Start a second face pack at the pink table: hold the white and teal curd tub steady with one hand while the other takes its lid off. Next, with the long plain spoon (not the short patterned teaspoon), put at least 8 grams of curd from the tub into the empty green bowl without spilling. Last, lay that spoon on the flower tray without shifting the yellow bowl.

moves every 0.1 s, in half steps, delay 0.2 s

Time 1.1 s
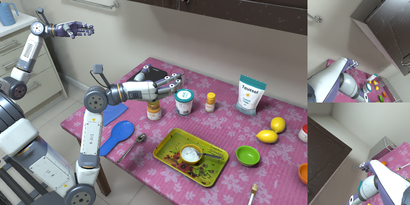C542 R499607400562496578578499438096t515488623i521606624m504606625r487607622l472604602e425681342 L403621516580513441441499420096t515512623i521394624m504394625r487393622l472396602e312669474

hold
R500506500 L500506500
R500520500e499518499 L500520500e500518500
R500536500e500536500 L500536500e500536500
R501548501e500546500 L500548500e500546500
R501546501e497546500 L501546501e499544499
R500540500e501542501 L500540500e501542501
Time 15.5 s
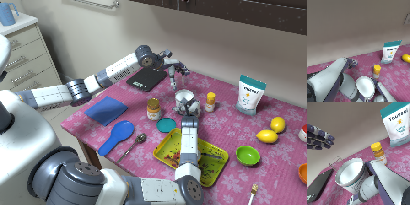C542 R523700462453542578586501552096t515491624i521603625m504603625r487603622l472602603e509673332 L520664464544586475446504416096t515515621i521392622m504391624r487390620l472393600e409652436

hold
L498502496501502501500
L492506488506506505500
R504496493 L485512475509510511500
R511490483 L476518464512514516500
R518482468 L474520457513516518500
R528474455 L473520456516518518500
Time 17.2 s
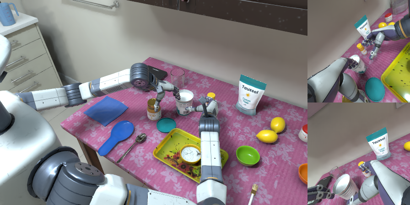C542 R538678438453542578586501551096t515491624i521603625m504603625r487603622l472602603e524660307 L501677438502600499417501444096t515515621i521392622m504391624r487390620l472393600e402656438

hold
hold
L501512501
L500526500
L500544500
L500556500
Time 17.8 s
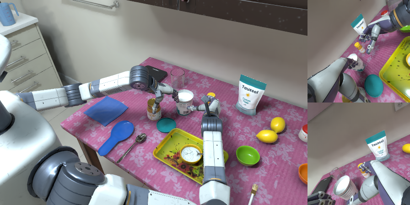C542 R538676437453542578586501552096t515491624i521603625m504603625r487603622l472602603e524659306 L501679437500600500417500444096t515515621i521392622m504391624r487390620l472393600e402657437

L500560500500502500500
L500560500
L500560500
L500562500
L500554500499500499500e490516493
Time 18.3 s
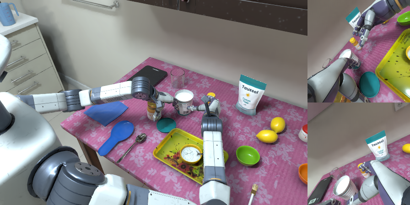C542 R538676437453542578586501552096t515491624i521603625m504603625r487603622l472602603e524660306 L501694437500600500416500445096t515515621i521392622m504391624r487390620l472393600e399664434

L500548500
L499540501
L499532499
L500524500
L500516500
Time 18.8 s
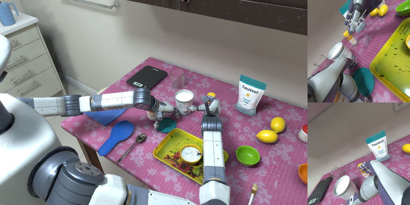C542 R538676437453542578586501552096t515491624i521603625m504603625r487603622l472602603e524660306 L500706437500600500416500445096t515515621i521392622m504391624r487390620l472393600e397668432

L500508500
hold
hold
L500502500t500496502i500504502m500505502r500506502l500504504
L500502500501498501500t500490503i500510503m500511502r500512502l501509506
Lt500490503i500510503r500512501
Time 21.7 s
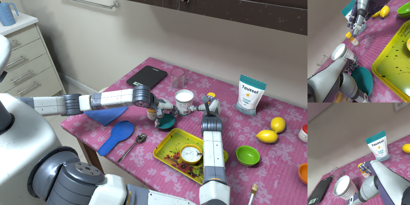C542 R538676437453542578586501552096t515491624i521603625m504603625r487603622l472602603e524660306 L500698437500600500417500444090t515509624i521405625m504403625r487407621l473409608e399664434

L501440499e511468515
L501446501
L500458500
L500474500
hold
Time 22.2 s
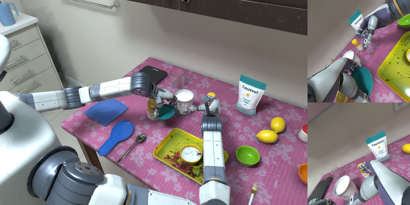C542 R538676437453542578586501552096t515491624i521603625m504603625r487603622l472602603e524659306 L500683437500600500417500444090t515509624i521405625m504403625r487407621l473409608e401658437

hold
Lt499484503r501503501
hold
L500498500
L499488513500498500500r501501500
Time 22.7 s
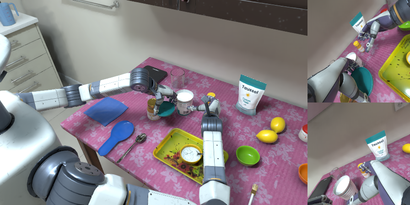C542 R538676437453542578586501552096t515491624i521603625m504603625r487603622l472602603e524659306 L500681437500600500417500444090t515509624i521405626m504403625r487407622l473409608e402657437

L494476530500496500500
L489468553500490500500
L487464570500488500500
L488468581500486500500
L488480584500484500500
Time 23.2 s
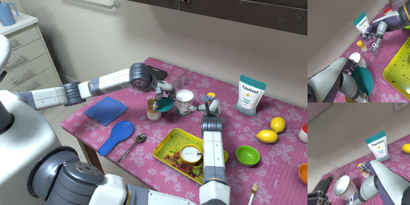C542 R538676437453542578586501552096t515491624i521603625m504603625r487603622l472602603e524659306 L499676445500600500420500440090t515510624i521405626m504403625r488407622l473409608e401653440

L487488588500484500500
L487494588500484500500
L485498590501484499500
L487504585501484499500
L485520581500486500500
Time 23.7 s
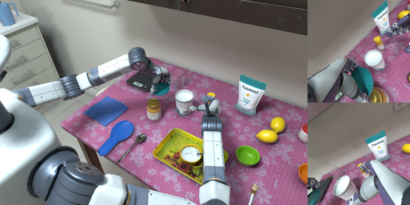C542 R538676437453542578586501552096t515491624i521603625m504603625r487603622l472602603e524659306 L496671467500600499429499430090t515510624i521405626m504403625r488407622l473409608e399648444

L488536576500486500500
L491558557503490500500
L496576534503494500500
L498588514e493528490
L499590504
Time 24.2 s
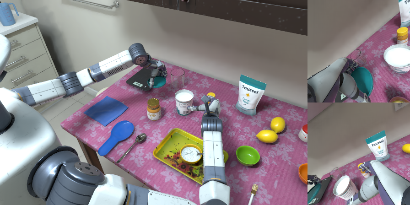C542 R538676437453542578586501551096t515491624i521603625m504603625r487603622l472602603e524659306 L493681486500600500437500422090t515510624i521405626m504403625r488407622l473409608e399649443

L500580500
L500572497
L500558500
L500548500
L500534500t501484503r500501500
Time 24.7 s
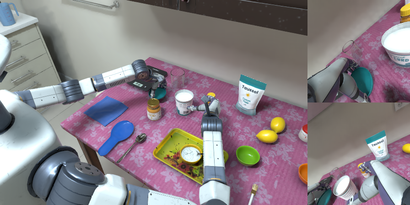C542 R538676437453542578586501552096t515491624i521603625m504603625r487603622l472602603e524659306 L492702487499600500437500422090t515510624i521405626m504403625r488407622l473409608e399656440

L499526499
L500512500
L500504500
hold
hold
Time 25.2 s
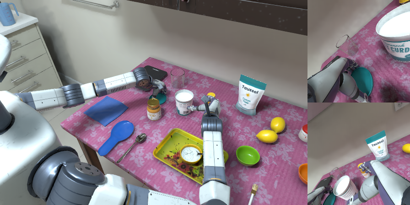C542 R538676437453542578586501552096t515491624i521603625m504603625r487603622l472602603e524659306 L492709487500600500437500422090t516510624i521405626m504403625r488407622l473409608e399658439

Lt500492502i500505500m500502500
Lt501500500i500501500m500501500r500501500
Lt500502499i500498500m500498500r500498500l500498499
Lt500503499i500496500m500496500r500495500l500496498
Lt499507497i500489498m500487498r500484498l500492496
Lt499509495i500486496m500487497r500483497l500484492
Lt499504498l499484492
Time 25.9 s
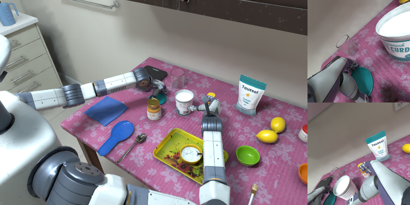C542 R538676437453542578586501552096t515491624i521603625m504603625r487603622l472602603e524659306 L492709487500600500437500422096t516514622i521400625m504398625r488401622l473408608e399658439

Ll499490494
Lm500499500l499496497
Lt500499500l499496497
Ll499498498
hold
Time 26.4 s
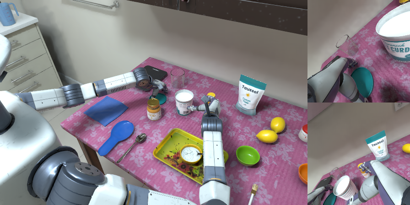C542 R538676437453542578586501552096t515491624i521603625m504603625r487603622l472602603e524659306 L492709487500600500437500422096t515517620i521389621m504388623r488388619l473394601e399658439

L500490500l500498498
L500472500l500498498
L499446501499498499500
L496424499498496496500
L486414498495494493500e474480525
L474410493491492489500e463484528
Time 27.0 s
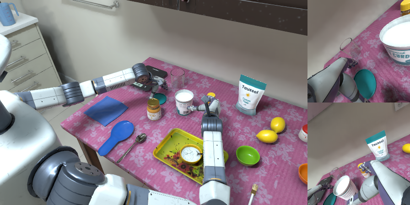C542 R538676437453542578586501552096t515491624i521603625m504603625r487603622l472602603e524659306 L492698487501600500439500421096t515517620i521389621m504388623r488388619l473396602e398656441

L464412492489488485500e456492524
L460416488487484482500e451498520
L466438490488486486500
L483470495493494493500
L496494499
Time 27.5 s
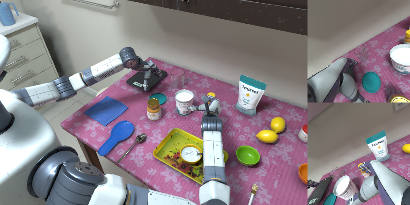C542 R538676437453542578586501552096t515491624i521603625m504603625r487603622l472602603e524659306 L484677484514599492448501415096t515517620i521389621m504388623r488388619l473396602e387654447

hold
hold
Ll499495497
Lt500500501i499501501m500507501r500502500
Lt500498501i497502501m500531497r500523502l499501501
Lt500496502i495504502m501556479r501555489l502535507
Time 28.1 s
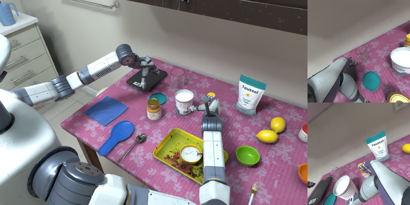C542 R538676437453542578586501552096t515491624i521603625m504603625r487603622l472602603e524659306 L483676484515598491448500415096t515517620i521389621m504388623r488388619l473394601e386654447

Lt500495502i495505501m502558456r502567460l506565488
Li497504501m502536460r502547450l506561461
Ll503533457
Ll501506471
Lm500501494l500498491
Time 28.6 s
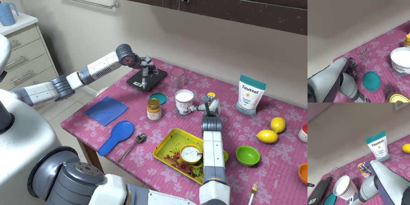C542 R538676437453542578586501552096t515491624i521603625m504603625r487603622l472602603e524659306 L484676484515598491448500415073t515513623i515395623m506455582r489460578l478461579e386654447

Lr500500498l501500496
Lr500499496l501500497
Lm500500499
Rr500499500 Lr500500498
Rt500499500i501502500m501501500r500481500l501492504 Lr500500499
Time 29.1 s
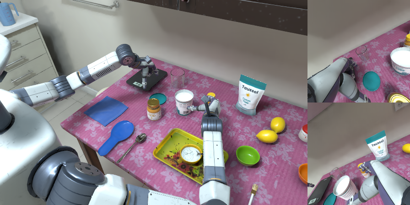C542 R538676437453542578586501552096t515491624i521603625m504603625r487603622l472602603e524659306 L484676484515598491448500415071t515512623i515395623m506457574r490460568l479461560e386654447

Rt500498500i502503500m502502500r501450485l503464505
Rt500497499m502503500r502442460l507440485
Rr502459448l506447460
Rr502485460l504474452
Rl500496469
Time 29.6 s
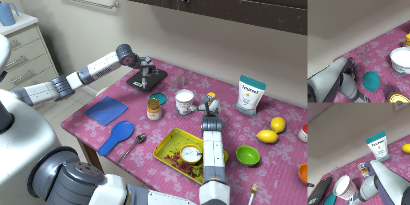C542 R538676437453542578586501552096t515489623i523604625m506605625r489546596l477552601e524659306 L484676484515598491448500415071t515512623i515395623m506457574r490460566l479461560e386654447

Rl500500491
Rr500500498l501500498
Rl501500498
Rl500500498
Rl500500499
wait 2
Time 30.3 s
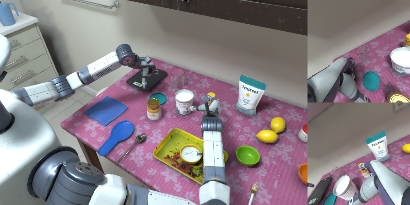C542 R538676437453542578586501552096t515488623i523604625m506606625r490540566l479539560e524659306 L484676484515598491448500415071t515512623i515395623m506457574r490460566l479461559e386654447

R482500487492502509500t500506501i501497500m500496500 L493504478497514500500t500494502i499505502
R459502471482506519500t500517501i501489500m500488500e498502476 L487508452493532499500t500484501i499518497
R436502452473510532500e500498465 L476514423489550498500t500484499
R418502438465512541500t500514500i500493499m501488500 L469518401484564496500t500488497i500512495
R411502434462512544500t500514500i500491499m501488500 L467520391483572498500t500492492i501512485
R409506433461512546500t500515500i500488500m500488500 L470520391483574498500t501489485i502512487
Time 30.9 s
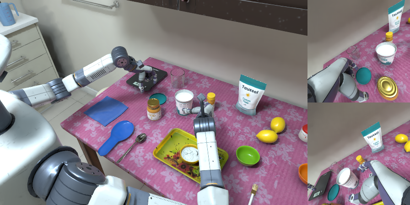C542 R526677428449545573586527543073t515505624i524592625m506594625r490540566l479539560e524659300 L479679469511597479423495436046t515496623i515413621m506457574r490460566l479461559e378658447

R409506433459512547500t500515500i500488500m500488500 L468520389481576497500t501490486i502510489
R408506432459512547500t500511500i500488500m500488500 L470522388481574497500t501489490i501508497
R409506433461512546500t500509500i500488500m500488500e505486488 L468522389483574498500t501489496
R408506432461512546500t500508500i500488500m500488500 L470524388482574499500t501493498i501505500
R409508433461510546500t500499500i500499500m500499500 L471526387482574499500t500497499i500504500
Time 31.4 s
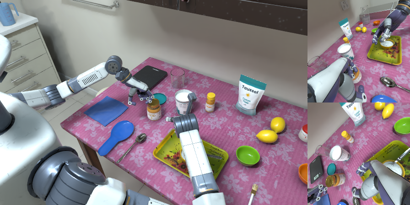C542 R502678410439546564569571516036t515523624i524574625m506575625r490540566l479539560e524657294 L470684440494593464400493498022t516480607i517429608m506457574r490460566l479461559e373664444

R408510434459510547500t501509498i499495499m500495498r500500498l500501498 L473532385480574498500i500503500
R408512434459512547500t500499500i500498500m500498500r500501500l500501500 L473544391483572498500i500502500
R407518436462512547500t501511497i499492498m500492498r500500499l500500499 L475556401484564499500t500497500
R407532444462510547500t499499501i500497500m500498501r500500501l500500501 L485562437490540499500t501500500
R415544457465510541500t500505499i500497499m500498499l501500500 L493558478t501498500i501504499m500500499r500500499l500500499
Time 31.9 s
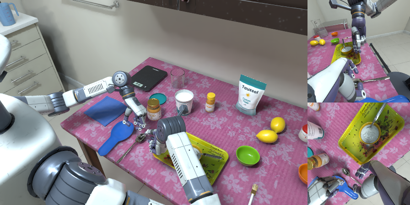C542 R478681393428539558535592481022t516530623i523566625m506566625r490541565l478539559e523658292 L462694411471587461419499559016t516476606i517433608m506457574r490460566l479461559e380671438

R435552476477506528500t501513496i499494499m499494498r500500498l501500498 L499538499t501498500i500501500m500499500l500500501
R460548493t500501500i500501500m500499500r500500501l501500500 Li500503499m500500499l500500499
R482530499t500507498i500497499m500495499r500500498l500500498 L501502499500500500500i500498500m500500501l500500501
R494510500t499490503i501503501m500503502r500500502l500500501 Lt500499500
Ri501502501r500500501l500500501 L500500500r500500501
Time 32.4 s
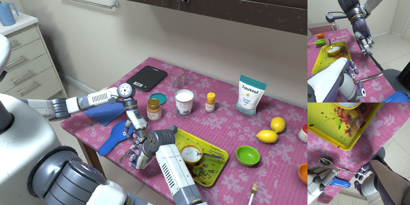C542 R463692387424533555514592465010t516537622i523563624m506562624r490540565l479539559e519665291 L461702408468587462423500564012t518473606i518435607m506457574r490460566l479461559e380674435

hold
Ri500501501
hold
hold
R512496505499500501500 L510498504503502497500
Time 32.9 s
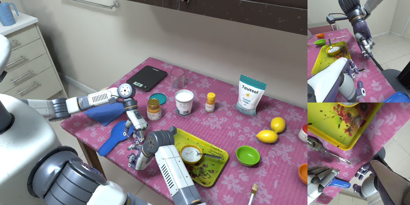C542 R463692387424533555514592465019t515530624i524564625m506564625r490540566l479539560e519665291 L461702408468587462423500564013t518473606i518433608m506457575r490460566l478461560e380674435

R530492514494502503500 L530498509508504491500
R556488525490506507500 L554498515515506487500
R579484532488510510500 L575498522522508482500
R582482532488510510500 L576496521523510481500
R565484527490506507500 L562496516519508482500
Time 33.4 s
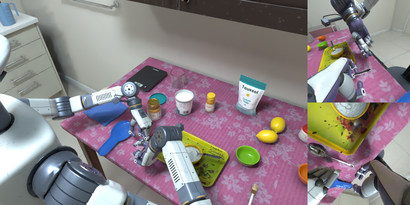C542 R474690391424533556509591458019t515530624i524564625m506564625r490540566l479539560e521663294 L471701412475592472426500567013t518473606i518433608m506457575r490460566l478461560e388670435

R539490517495504506500 L537498510511504488500
L514498505505502494500
R501498501
hold
hold
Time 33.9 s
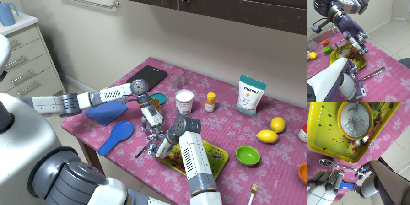C542 R483687395425532557503589454019t515530624i524564625m506564625r490540566l479539560e522661298 L480701414482597481429500570013t518473606i518433608m506457575r490460566l478461560e395667434

L499516499
L496532496
L494542495500502500500
L496540496
L497534497
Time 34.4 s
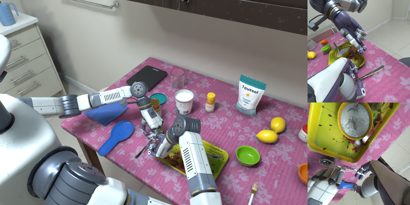C542 R483687395425532557503589454019t515530624i524564625m506564625r490540566l479539560e522661298 L480706414482597482429500570013t518473606i518433608m506457575r490460566l478461560e394669433

L499528499
L500522500
L500516500
L500510500
hold
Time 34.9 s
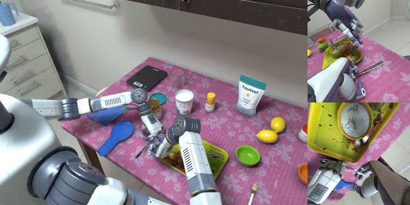C542 R483687395425532558503589454019t515530624i524564625m506564625r490540566l479539560e522661298 L479713413482597482429500571012t518473606i518433608m506457573r490460566l478461560e393671431

hold
L499508501511500491500
L499510501521500484500
L497510500521500484500m500499503
L497508500515500487500
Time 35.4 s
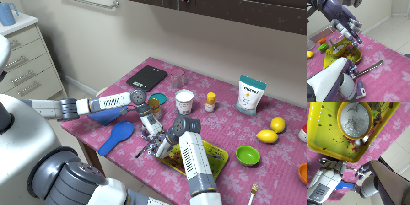C542 R483687395425532558503589454019t515530624i524564625m506564625r490540566l479539560e522661298 L480713414489599489429500571012t518473606i518433607m506457573r490460566l478461560e390672432

Li499500500
L497506500503500497500m500500503
Lm500500503
Lm500500504
hold
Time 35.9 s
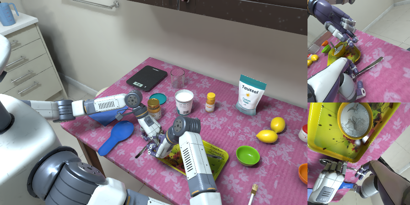C542 R483687395425532558503589454019t515530624i524564625m506564625r490540566l479539560e522661298 L480713414496600496429500571012t518473606i517433607m506457574r490460566l478461560e387674432

L499506499t500495500i501505500m500500501
L497506497501498501500
hold
Li500505500
Lt500499500i500505500
Lt500503500
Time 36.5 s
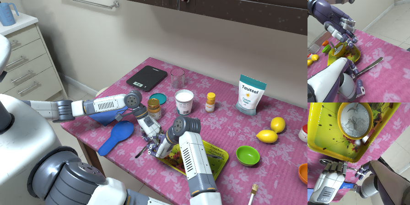C542 R483687395425532558503589454019t515530624i524564625m506564625r490540566l479539560e522661298 L480713413496600497429500570005t518468606i518438608m506457573r490460566l478461560e386674432

Lt500504500i501505500
Lt500500499i500501499m500499501r500500499l500500499
Lt500495499i500503498m500499499r500500498l501500498
Lt501492498i501504497m500500497r500500497l501500497
Li501505497m500500497r500500497
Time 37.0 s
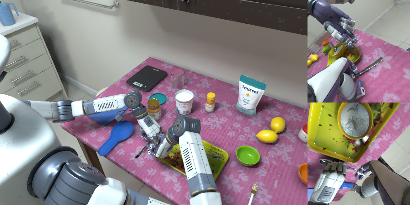C542 R483687395425532558503589454019t515530624i524564625m506564625r490540566l479539560e522661298 L480714413496600497429500570004t517469606i518443608m507457573r490460566l478461560e386674432

Lt501495498i501505498m500500497r500500497l501500497
Lt500497499m500500497r500500497
Li500503500m500500497r500500497l501500498
Lt500498500i500503500m500500497r500500497l500500498
Lt500497500m500500497l500500498
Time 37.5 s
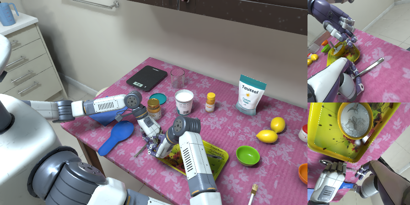C542 R483687395425532557503589454019t515530624i524564625m506564625r490540566l479539560e522661298 L480714414496600497429499570000t518461604i520448605m507457568r490460561l479461556e386674432

Li501503499r500499497l500500498
L501496501t500496499i501504499m500499498l500499498
L504488504
L509482505t500496498m500499499r500499499l500499499
L507480507t500495498i500504498m500499499l500499499
